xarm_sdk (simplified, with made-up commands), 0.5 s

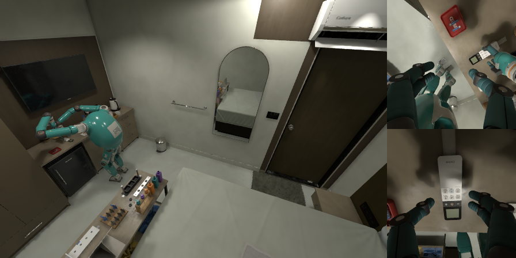R 517 110 62, 0 -1 -100, -11 -99 1, 65, tips 0 -42 146, 12 41 147, -12 41 147. L 398 250 271, 0 0 -100, 70 -71 0, 66, tips 0 42 146, 12 -40 147, -12 -40 147. Base. Camera -1501 1485 1414, 12 -81 -57, -99 -16 2
right.set_servo_cartesian([517.3, 110.3, 62.4, 179.6, 0.2, -6.3])
right.set_gripper_position(441)
right.move_thumb(0.0, -41.9, 145.6)
right.move_index(11.5, 40.6, 146.6)
right.move_middle(-11.5, 40.6, 146.6)
left.set_servo_cartesian([398.4, 250.0, 270.5, 179.9, 0.2, 44.5])
left.set_gripper_position(444)
left.move_thumb(0.0, 42.5, 145.8)
left.move_index(11.5, -40.5, 146.7)
left.move_middle(-11.5, -40.5, 146.7)
base.move(0.0, 0.0, 0.0)

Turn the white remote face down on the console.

right.set_servo_cartesian([515.5, 110.4, 41.3, 179.6, 0.2, -6.3])
right.move_thumb(0.0, -41.8, 145.6)
right.move_index(11.5, 40.9, 146.6)
right.move_middle(-11.5, 40.9, 146.6)
left.set_servo_cartesian([398.6, 249.7, 270.2, 180.0, 0.2, 44.4])
left.move_thumb(0.0, 42.2, 145.8)
left.move_index(11.5, -41.2, 146.9)
left.move_middle(-11.5, -41.2, 146.9)
